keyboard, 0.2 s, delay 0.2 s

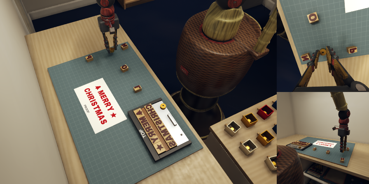R -137 815 899, 0 100 0, -94 0 -33, 24. Base. Camera 887, 0 80 60, 100 0 0

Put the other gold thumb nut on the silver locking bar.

> d21 r4 s32 q20 x5
